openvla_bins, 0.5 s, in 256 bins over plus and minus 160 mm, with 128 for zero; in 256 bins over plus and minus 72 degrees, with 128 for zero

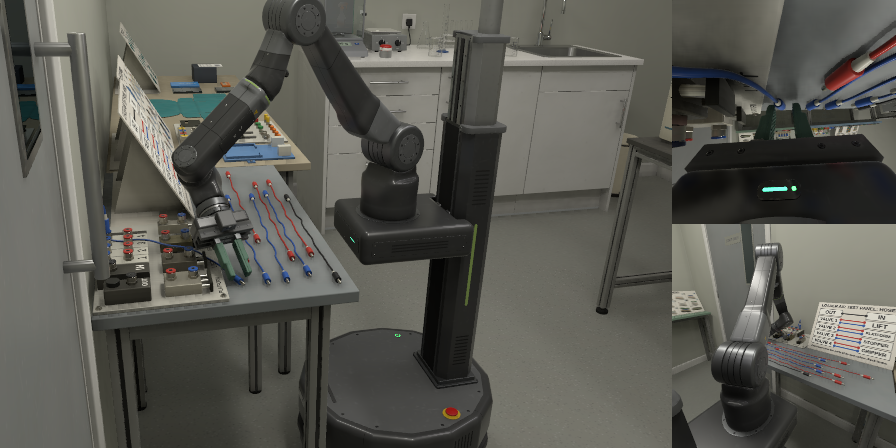R -188 91 1273, 41 83 -37, 84 -18 52, 23. Base. Camera 590, 4 -93 -38

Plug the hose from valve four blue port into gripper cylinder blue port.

128 132 130 128 128 128 1 128 128 128
